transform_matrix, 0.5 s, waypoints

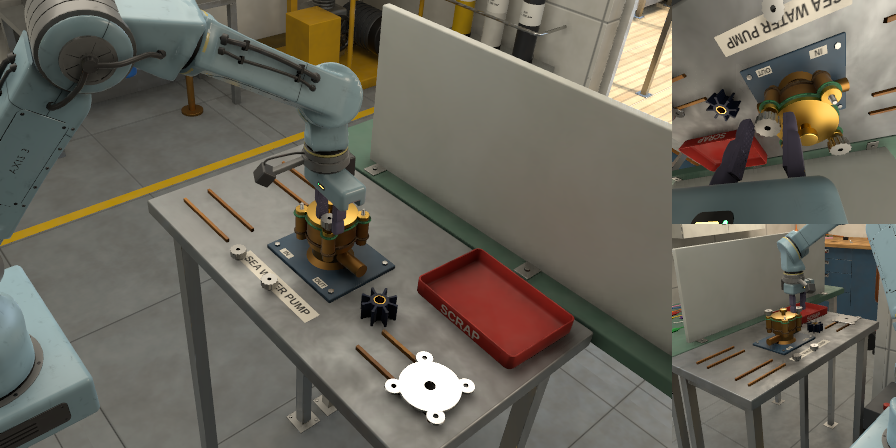R 550 -177 120, 0 0 -100, 11 99 0, 34. Base. Camera 31 -811 717, 52 61 -60, 78 -63 4
matrix: -0.994 0.110 0.005 0.550 0.110 0.994 -0.003 -0.177 -0.005 -0.003 -1.000 0.120; gripper: 0.034
base: 0.000 0.000 0.000

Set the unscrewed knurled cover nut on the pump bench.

matrix: -0.331 0.943 0.004 0.563 0.944 0.331 0.001 -0.188 0.000 0.004 -1.000 0.119
